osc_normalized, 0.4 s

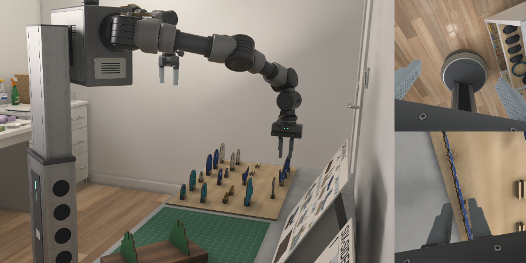R 615 -486 108, 0 0 -100, -59 81 0, 24. L 501 169 332, 0 0 -100, 0 -100 0, 110. Base. Camera -604 -1583 515, 58 79 -20, 81 -59 3

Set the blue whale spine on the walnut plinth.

[-0.003, -0.008, -0.035, 0.000, 0.000, 0.000, 0.56, 0.000, 0.000, 0.000, 0.000, 0.000, 0.000, -1.00, 0.000, 0.000, 0.000]
